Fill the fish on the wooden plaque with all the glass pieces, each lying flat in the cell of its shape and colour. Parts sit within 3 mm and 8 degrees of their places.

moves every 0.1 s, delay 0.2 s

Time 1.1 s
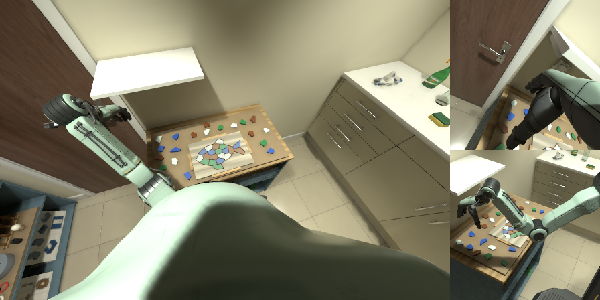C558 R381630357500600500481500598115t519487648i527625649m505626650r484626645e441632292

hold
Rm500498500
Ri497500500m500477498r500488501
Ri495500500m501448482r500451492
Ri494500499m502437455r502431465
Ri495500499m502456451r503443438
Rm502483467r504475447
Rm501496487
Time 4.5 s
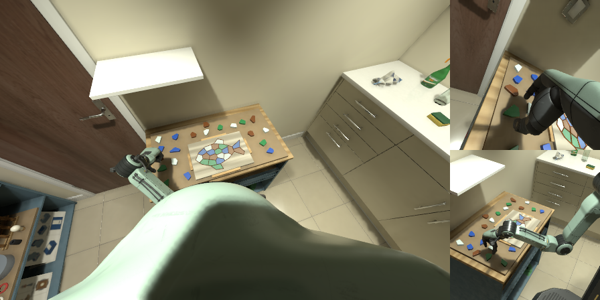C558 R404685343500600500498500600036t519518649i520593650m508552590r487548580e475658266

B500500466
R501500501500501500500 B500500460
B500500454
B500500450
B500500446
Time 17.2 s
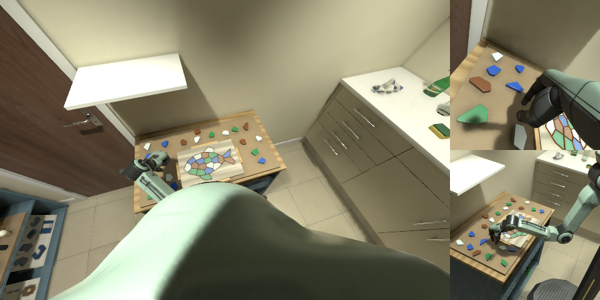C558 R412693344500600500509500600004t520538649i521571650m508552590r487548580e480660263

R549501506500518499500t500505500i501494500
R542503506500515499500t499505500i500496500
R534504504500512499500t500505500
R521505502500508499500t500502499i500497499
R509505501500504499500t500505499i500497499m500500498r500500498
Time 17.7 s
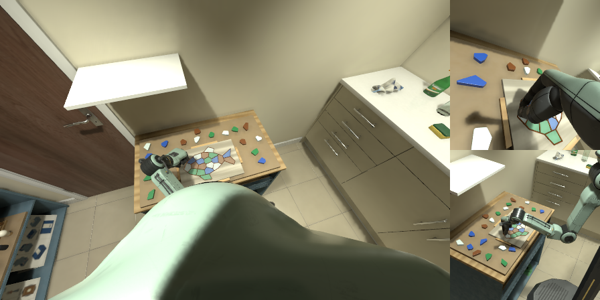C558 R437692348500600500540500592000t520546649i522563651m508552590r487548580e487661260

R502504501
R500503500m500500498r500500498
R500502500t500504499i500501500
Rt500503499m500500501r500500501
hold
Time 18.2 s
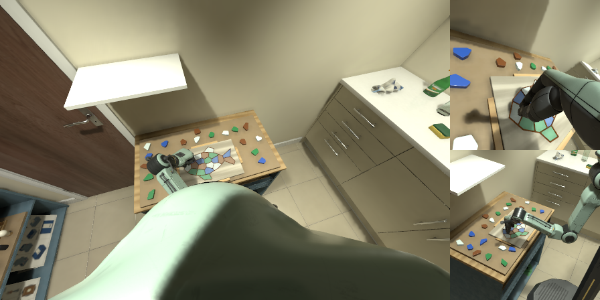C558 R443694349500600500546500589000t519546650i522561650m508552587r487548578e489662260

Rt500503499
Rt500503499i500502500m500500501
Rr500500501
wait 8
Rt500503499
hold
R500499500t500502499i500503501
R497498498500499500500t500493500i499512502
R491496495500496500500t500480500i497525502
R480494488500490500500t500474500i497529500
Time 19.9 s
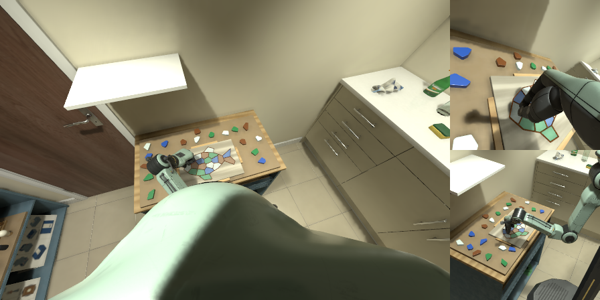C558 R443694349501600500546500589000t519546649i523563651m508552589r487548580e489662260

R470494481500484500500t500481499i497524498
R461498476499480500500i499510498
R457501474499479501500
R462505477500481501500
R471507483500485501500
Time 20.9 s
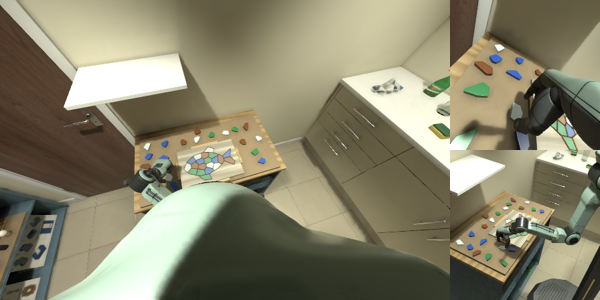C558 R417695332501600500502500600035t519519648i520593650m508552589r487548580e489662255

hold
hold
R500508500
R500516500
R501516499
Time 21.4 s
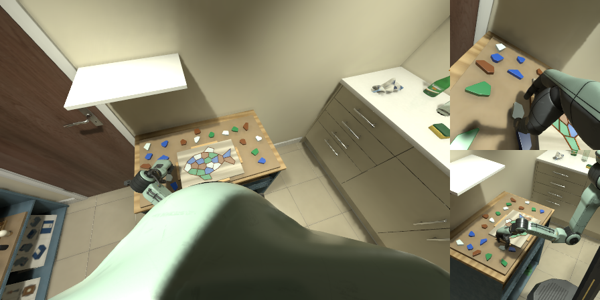C558 R417696332500600499502501600034t520520648i520593650m508552589r487548580e489662255

R500512499501499500500
R500508499
R500505500500500500500
hold
hold
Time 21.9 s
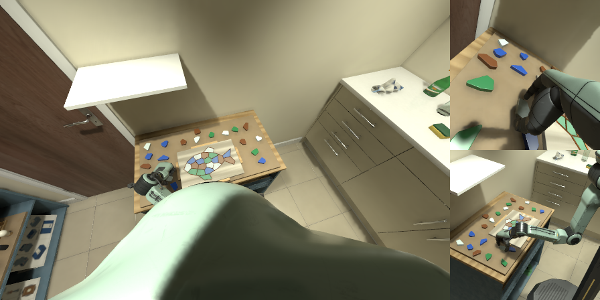C558 R417704332500600500501500600034t520520648i520593650m508552589r487548580e491662254

hold
R500501500t500503500i500496499
Rt500504500i500494499
Ri500495500
Rt500503500i500496500
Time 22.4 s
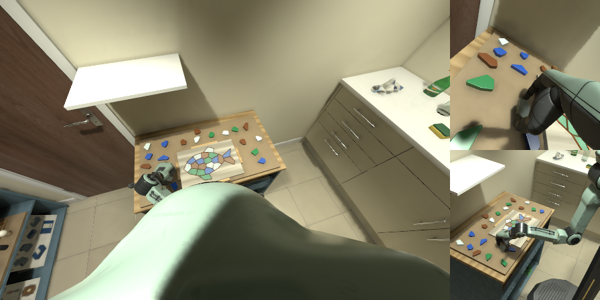C558 R417704332500600500502500600031t520521648i520591650m508552589r487548580e491662254

Rt500503500i500496500
Rt499503500i500495500
Rt499503500
Rt500501500i500499500
R500495500t501505499i501495499m500500498r500500498
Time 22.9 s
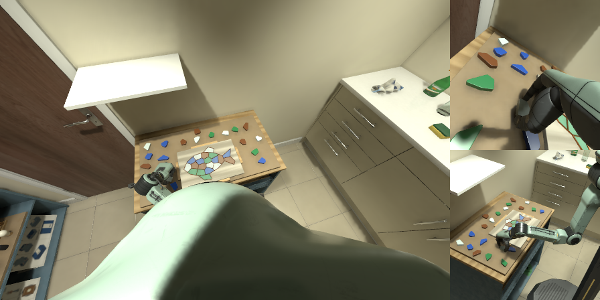C558 R417704332500600500502500600025t519525648i520585650m508552589r487548580e491662254

R501490500t501507499i501493499m500500496r500500496
R503483502500501500500
R507478504500503500500t501508499i501492499m500500496r500500496
R517477511500509500500m500500496r500500497
R528480518500515500500m500500496r500500497
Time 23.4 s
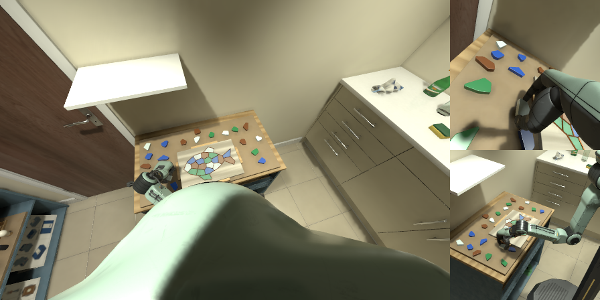C558 R418699333500600500503500600023t520526648i520585650m508552585r487548576e490662254

R538487524500520500500m500500496r500501497
R544494526500522499500
R540500524500520499500m500500496r500501497
R531504520500516499500
R519505512500510499500i500492498m500501498r500501497
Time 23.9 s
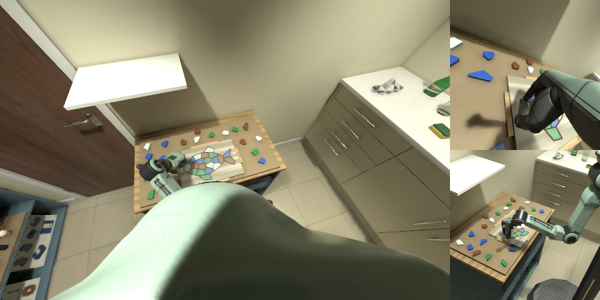C558 R438692345499600500538501593023t520526648i520584650m508552578r487550571e489662259

R509505505500505499500
R503504501
R501503500m500501499r499501499
hold
hold
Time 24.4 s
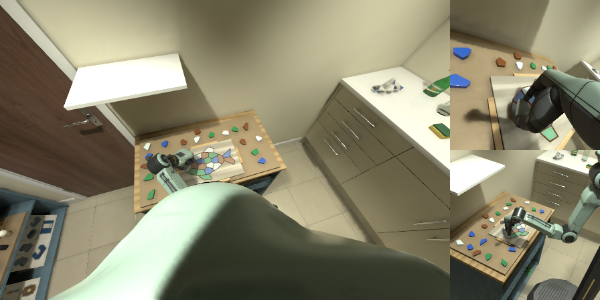C558 R443694349500600499546500589024t520526648i520584650m508554576r486551568e489662260

hold
R499506501500500499500
R499512501500500498500
R499513501499499497500
R499510501
R500506501
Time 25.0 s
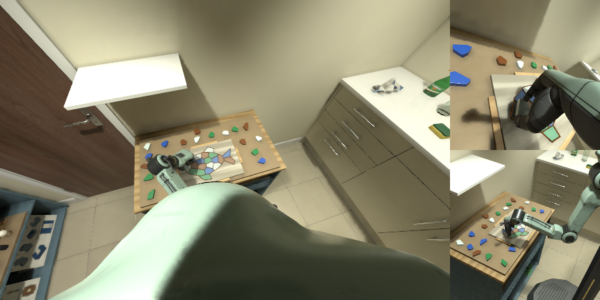C558 R443697349502600499547500588024t520526648i520584650m508554576r486551567e489662260

R500503500
R500501500
hold
hold
R500501500t500504499i500496499
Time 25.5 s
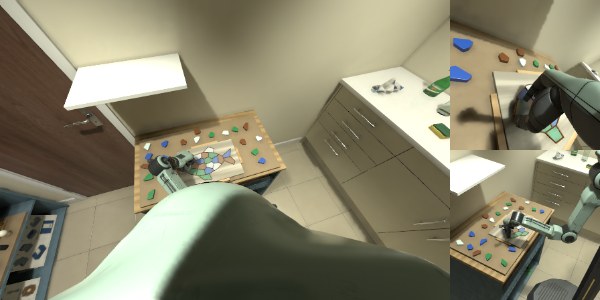C558 R443700349504600499546500589024t520526648i520584650m508554576r486551567e489662260

Rt500499500i500499500
Ri500501500
hold
R500496500t500499500i500501500
R500491501i500501500
R501486503t500497500i500504500m500500501r500500501
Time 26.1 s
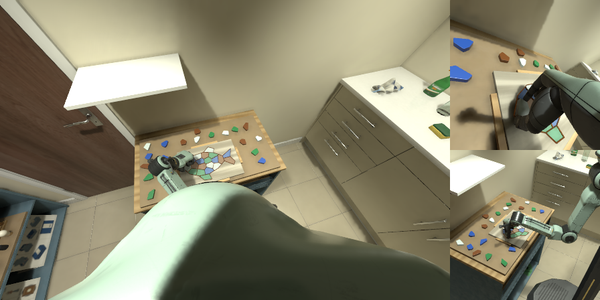C558 R443700349504600499546500589027t520525649i520586650m508554576r486551567e489662260

R502484507t500498500m500499506r500498506
R503484518500498500500m500499507r501497508
R506487530500497500500m500500507r501498508
R508492542500496501500m500500507r500499506
R509497550501495501500m500499506r500500504
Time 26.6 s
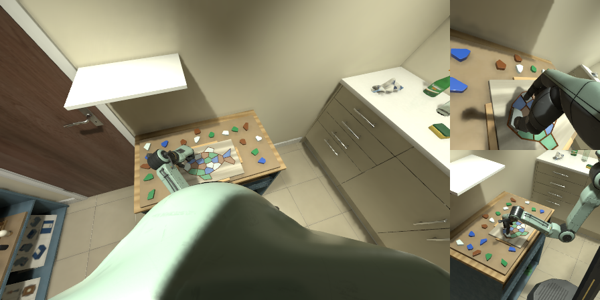C558 R444693355503600499544500590030t520522649i519590650m508553582r486549574e487661263

R510499553501495501500m500500503
R510500552501495501500m500500502r500500501
R510501552501495501500
R510503551501495501500
R508505543502496501500
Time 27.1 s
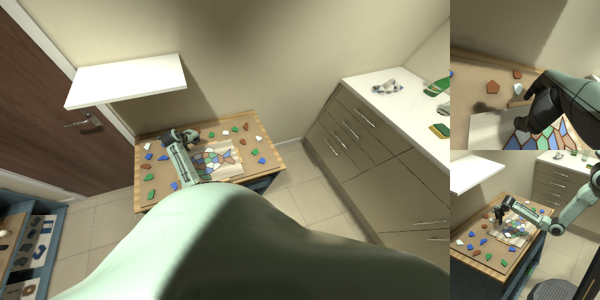C558 R448691382502600499536501593030t520522648i520590650m508553589r487548579e482656279

R506507533502497501500
R504508520501498501500
R502508509501499501500
R500507502
R499505500
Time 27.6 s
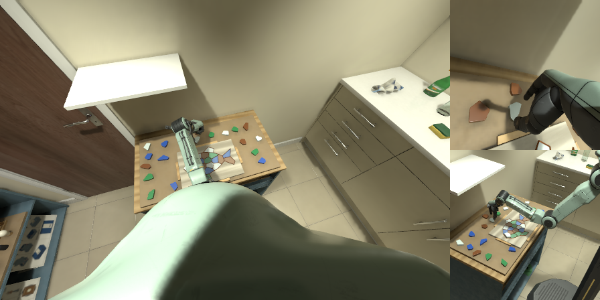C558 R452695401500600499530501595030t520522648i520590650m508552589r486548579e480650293

hold
hold
hold
R500507499t500496500i500504500
R499513499500501500500t500493500i500507500
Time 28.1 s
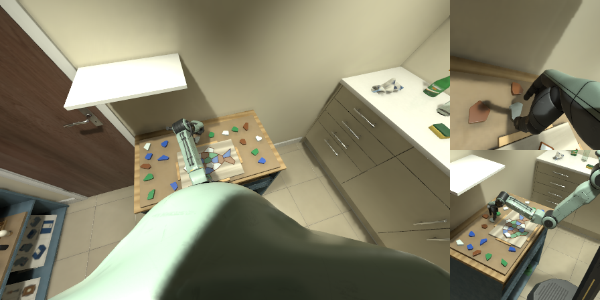C558 R451696401500600500530500595030t520522648i520590650m508552589r486548579e481650293

R499514500
R499511500500502500500i500503500
R500509500
R500506500
R500504500
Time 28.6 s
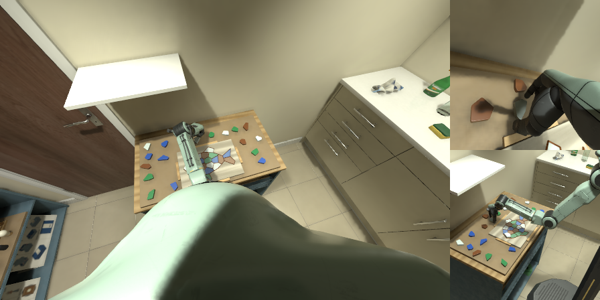C558 R451702401500600499532501595040t520516649i520597650m508553589r486548579e480651292

R500503500
hold
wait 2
R500500500t500505500i500497500
R500501500t500506500i500495500
Ri500495500
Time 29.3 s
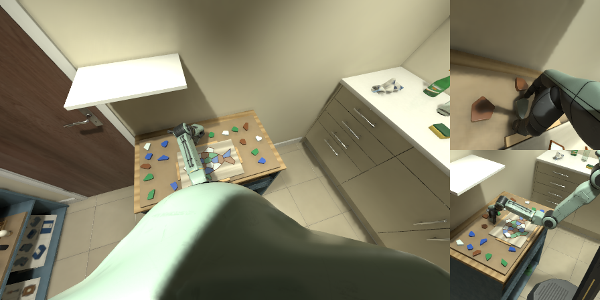C558 R451704401500600500532500595039t520516649i520596650m508553589r486548579e480651293

Rt500504500i500495500
Rt500503500i500495500
Rt500503500i500495500
Rt500501500i500498500
R500499500t500505499i500495499m500500498r500500498
R500495500t501507499i501493499m500500496r500500496
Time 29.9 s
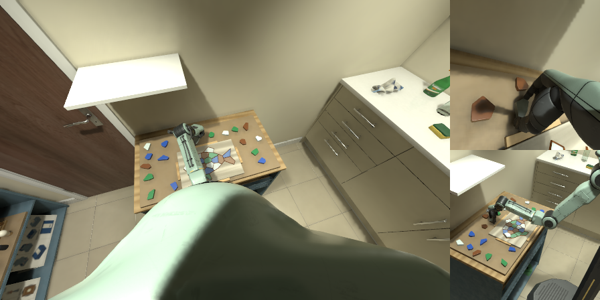C558 R451704401500600500532500595030t519522649i520590650m508553589r486548579e480651292

R500490499
R502483497t500508499i501492499m500500496r500500496
R505478492500502500500m500500496r500500497
R512477482500505500500m500500496r500501497
R520480471500507500500m500500496r500501497
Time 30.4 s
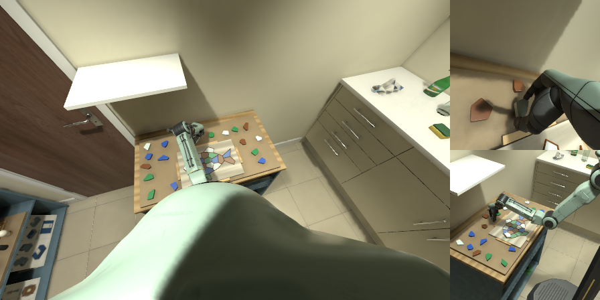C558 R452697399500600500533500594029t519523648i520589650m508553583r486548574e481651291

R529487459500509499500
R535493451500512499500t501508499m500500497r500501497
R537498448499513500500m500500497r500501497
R537500448499513500500
R536502448499513499500m500501498r500502498
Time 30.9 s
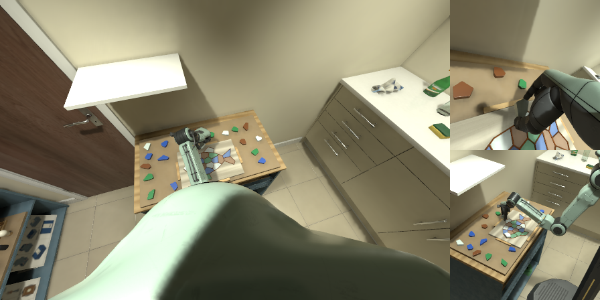C558 R466691380500600501548499588029t519523648i520589650m508553578r486550570e487658278

R535502450499512499500
R530503457499510500500
R524505467499508499500
R514506480498506499500
R506506491
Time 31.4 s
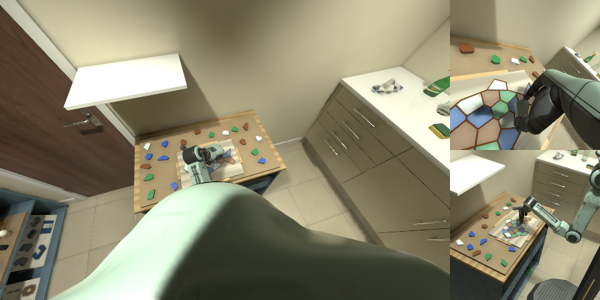C558 R484692355499600501565500576030t520523648i520589650m508554576r486552567e497663255

R502504497
R501503499
R500501500
hold
hold
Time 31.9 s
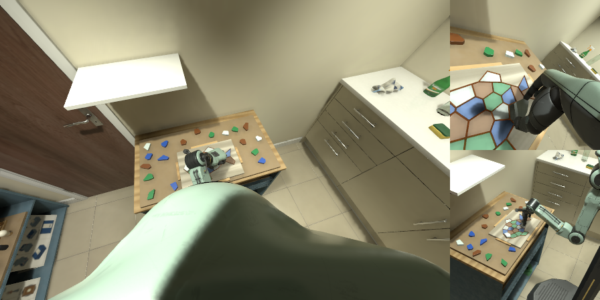C558 R487694351500600500568500573030t520523648i520589650m508554576r486552567e499663250

R500507501
R500513502501501500500
R501513501
R500509501
R500506500
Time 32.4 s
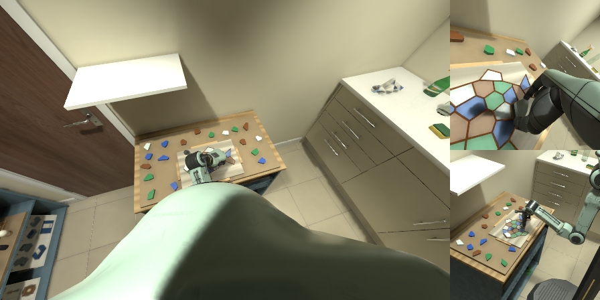C558 R487698352500600500569500573030t520523648i520589650m508554576r486552567e500663249

R500504500
hold
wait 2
R500501500t500504500i500496500
Rt501500500i500499500
Rt500499500i500501500
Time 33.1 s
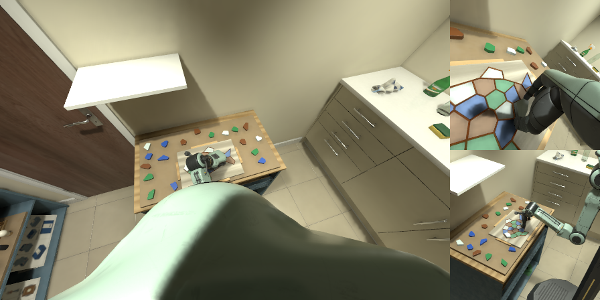C558 R487700352500600501569500573030t520523648i520589650m508554576r486552567e500663248

hold
R500496500t499499500i500501500
R501491500t500499500i500501500
R503486502500501500500t500496500i500504500
R507483505500502500500t500497500m500499506r500498505
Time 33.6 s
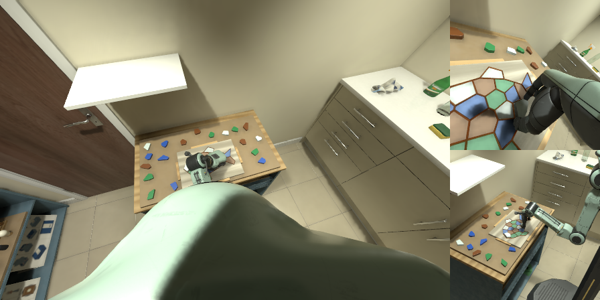C558 R487699352500600501569500573032t519521649i519590650m508554576r486552567e500663249

R517484513500504500500m500499507r500496508
R528487521500507500500m500500507r500498509
R539492529499510500500m500500507r500499507
R546497534499511500500m500500506
R549499536500512499500m500500504r500500502
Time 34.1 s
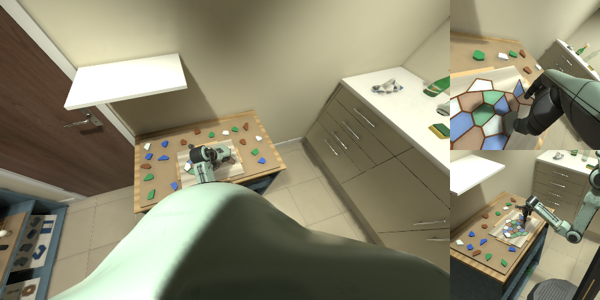C558 R495692357500600501573500568037t519518649i519594650m508553583r486549575e498663255

R550499536501513499500m500500502r500500501
R550499536501513499500
R550500537501512499500
R551500537501512499500
R550500537500512499500
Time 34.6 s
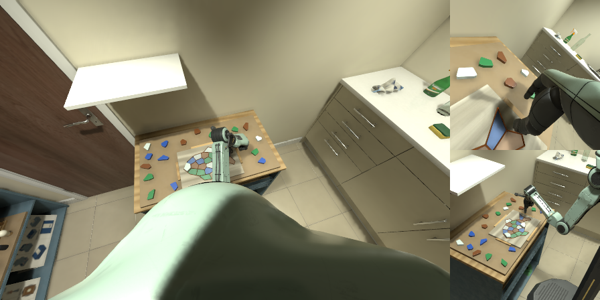C558 R521691377499600500587501550037t520518649i519594650m508553589r486549579e499659276

R549501536500512499500
R547502535501512499500
R540505530501510499500
R531507523501508499500
R518508514501505499500
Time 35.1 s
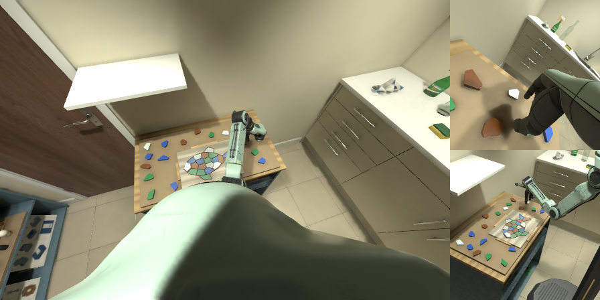C558 R548692397499600499596501529037t520518649i519594650m508553589r486549579e508648301

R508508506
R502507502
R500504501
R499502500
hold
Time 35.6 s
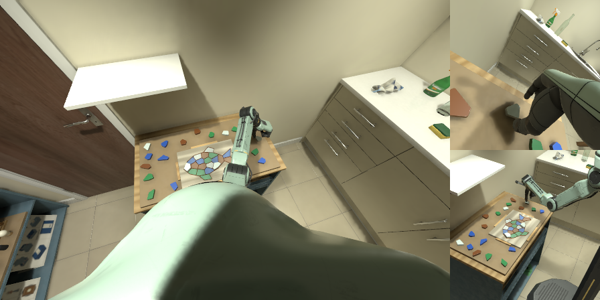C558 R557696405500600500598500521037t520518649i519594650m508553589r486549579e512641310

hold
hold
R499509501t500504500i500496500
R499516501t500505500i500495500
R499516501t500505500
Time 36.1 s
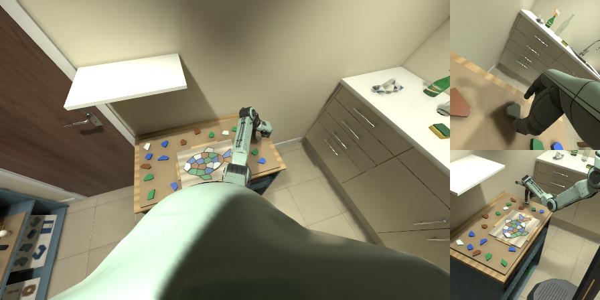C558 R557696405500600500598500521037t520518649i519594650m508553589r486549579e512641309

R500512501i500496500
R500508500t500499500i500499500
R500504500t500501500
R500502500
Rt500501500
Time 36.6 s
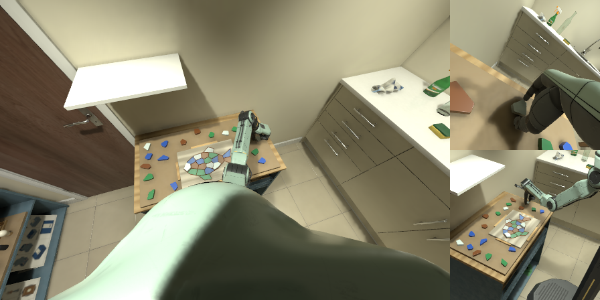C558 R557703405500600500598500521030t520522649i520589650m508553589r486549579e512641310

hold
hold
R500501500t500503500i500496500
Rt500505500i500494500
Ri500494500
Rt500504500i501494500
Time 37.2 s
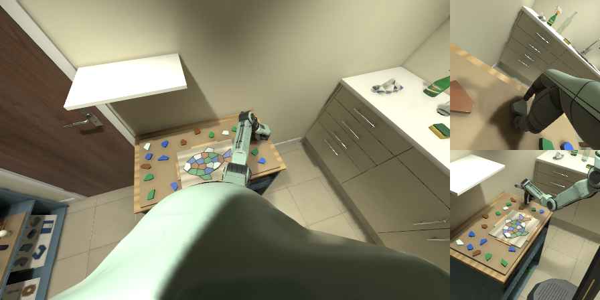C558 R557704405500600500598500521026t520525649i520587650m508553589r486549579e512641310

Rt500504500i501494500
Rt500504500i501494500
Rt500502499i500496499
Rt500506499i500493498m500500497r500500497
R500496500t500507498m500500496
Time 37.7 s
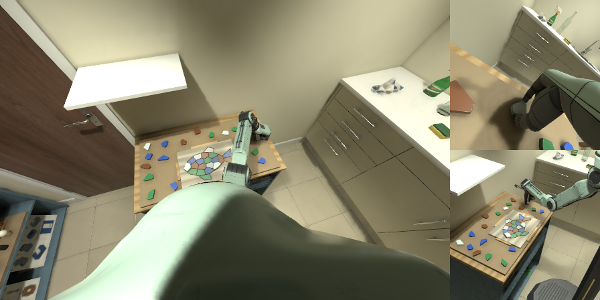C558 R557704405500600500598500521019t520529649i520581651m508553589r486549579e512641310

R499490500t500509498i501493498m500500496r500500496
R497482498m500500496r500500497
R493478495500498500500t501508499i501492499m500500496r500500497
R483478489500494500500t501508499m500500496r500501497
R473481483500491500500i501491498m500500496r500501497
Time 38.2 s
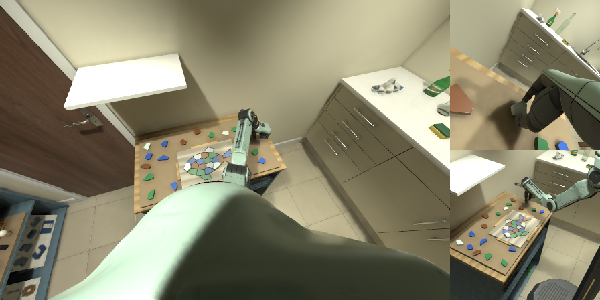C558 R556698405500600500598500521018t519529648i520580650m508553583r486549574e511642309

R462487476500487500500m500500496r500501497
R455493471499485500500m500500497r500501497
R452498469499484500500i501492498m500501497r500501497
R451500469499483500500
R451501469499483500500
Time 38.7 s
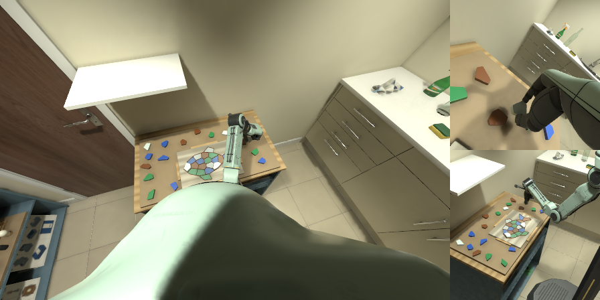C558 R537691392500600501591499542018t519529649i520580650m508553577r486550569e505652294

R451501469500483501500
R451502469499483501500
R451501468499483501500
R451501469499483501500
R451501469499484501500
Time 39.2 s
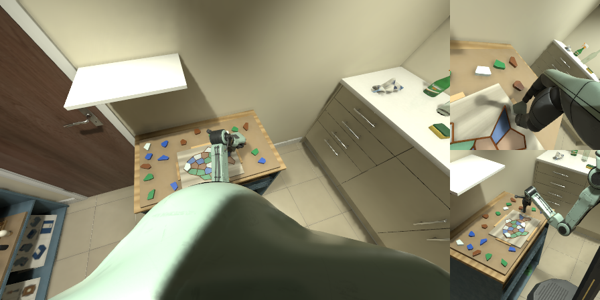C558 R508691373501600501570499571019t519529649i520580650m508554576r486551568e498661267

R451502469500484501500
R453502471500484501500
R460503475499486501500
R469505481499489501500
R481506489499493501500
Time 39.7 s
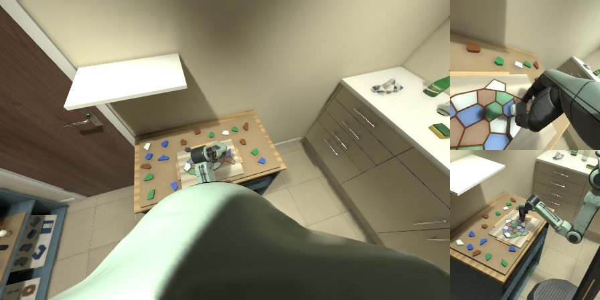C558 R484691357501600501547499588019t519529649i520580650m508554576r486551568e499663251

R491506495
R497505498
hold
R500501500
hold
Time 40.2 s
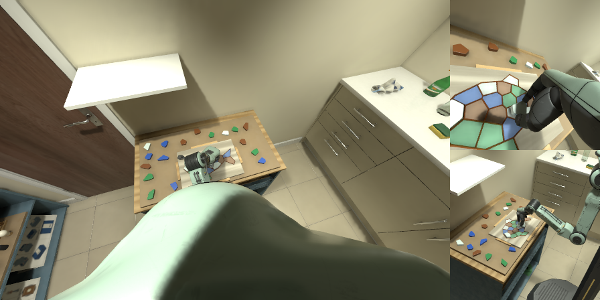C558 R478694353500600500542500591019t520529649i520580650m508554576r486551568e500663248

hold
R501507501500500501500
R502513502501500502500
R502513501501500502500
R501510501
R501506501501500501500
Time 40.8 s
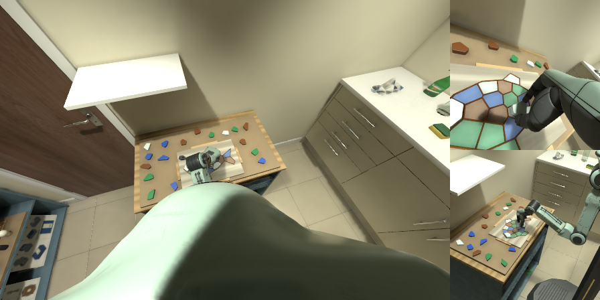C558 R479697354499600500542500591019t520529649i520580650m508554576r486551568e501663247

R500503501
R500501500
hold
hold
R500501500t501506499i501494499r500501499
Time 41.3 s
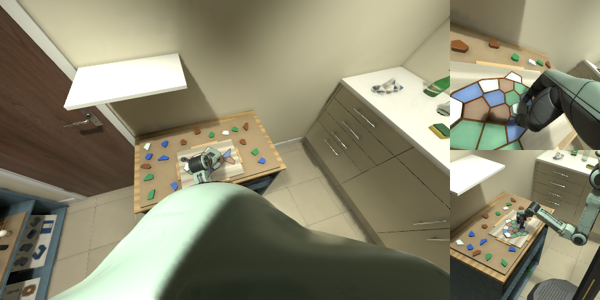C558 R479700354497600501542500591019t520529649i520580650m508554576r486551568e501663245

Rt500502500i500498500r500501500
R500501500t500499500i500501500r500499500
Rr500499501
R500497500i500501500
R500491500t500499500i500501500
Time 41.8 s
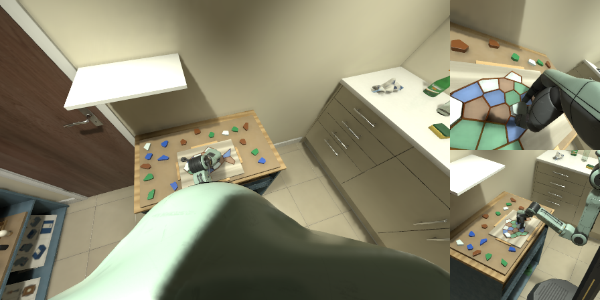C558 R479700354497600501542500591021t519527649i520581650m508554576r486551568e501663245

R502486503t500497500i499503500
R504483507i499505500m500499504r500499503
R509484517499499500500t500499500m500498508r500499506
R515486529499499499500m500498509r500498507
R522492540500499499500m499500507r500499507
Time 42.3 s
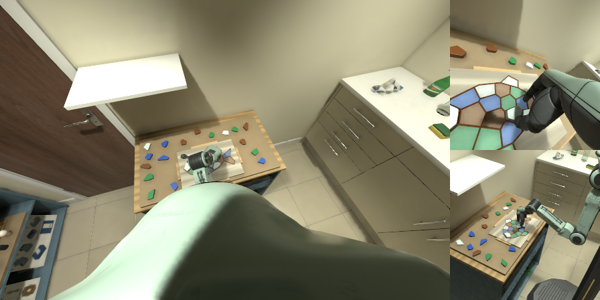C558 R480694356497600501541500591026t519525649i519585650m508553578r486550570e500663248

R525497546500498499500m500500503
R527499549500498499500m500500503r500500503
R528499550500498499500m500500503
R528500551r500500501
R527500550501498499500m500501501
